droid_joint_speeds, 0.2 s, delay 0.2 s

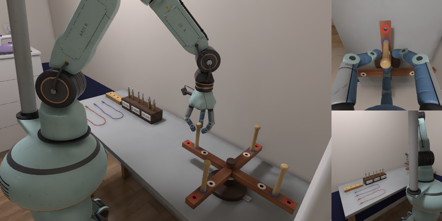R joints 43 21 112 7 43 -13, 321 -304 173, 0 0 -100, 82 -57 0, 25, tips 0 -21 146, 18 10 146, -18 10 146. Torso joints 287. Base. Camera -256 -682 575, 65 62 -44, 70 -71 3

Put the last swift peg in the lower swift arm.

[0.02, -0.21, -0.07, -0.03, 0.28, 0.02, 0.58, 0.000, -0.012, 0.001, 0.010, 0.008, 0.000, -0.011, 0.008, 0.000, 0.000, 0.000, 0.000, 0.00]
